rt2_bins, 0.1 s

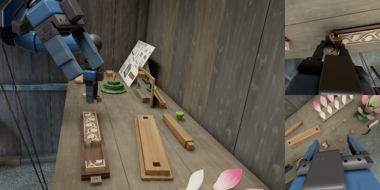R 439 -279 329, 56 -10 -82, -17 -98 0, 94. L 351 204 93, 0 1 -100, -7 -100 -1, 51. Base. Camera 543 -712 423, 2 95 -31, 100 0 8

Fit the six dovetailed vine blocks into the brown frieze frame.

0 128 128 128 128 128 128 0 133 107 128 128 128 104 144 128 128 128
